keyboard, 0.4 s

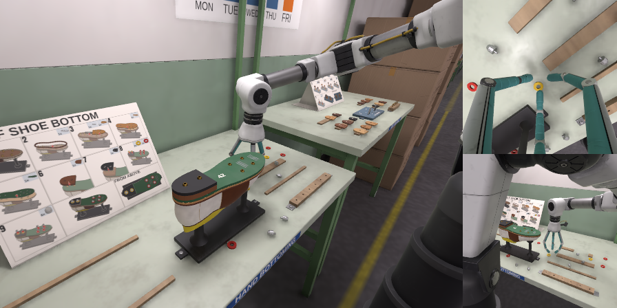R 78 446 711, 0 100 1, 92 1 -38, 33, tips 0 -23 200, 20 12 199, -20 12 200. Base. Camera 482, 2 45 89, 100 -5 0

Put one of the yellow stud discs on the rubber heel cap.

> r3 s15 q25
